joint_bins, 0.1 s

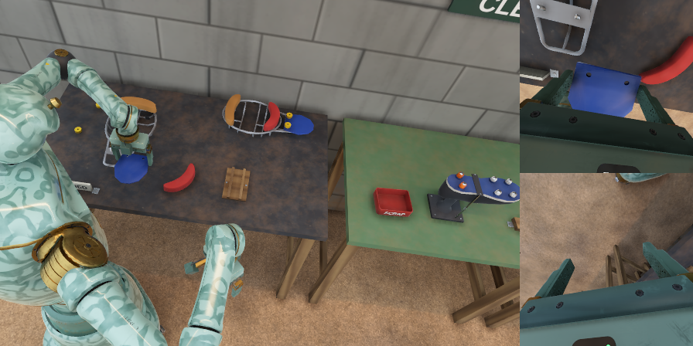R joints 50 84 -44 128 124 -113 79, 338 -378 206, 0 0 -100, -1 100 0, 110. L joints 82 44 -92 126 110 -106 -19, 353 156 135, -1 1 -100, 69 -72 -1, 101. Torso joints 365. Base. Camera 91 -673 1218, 43 40 -81, 77 -62 11

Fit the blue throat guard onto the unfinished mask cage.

128 128 128 128 128 127 129 255 128 129 128 128 128 128 127 223 128 123 132 128
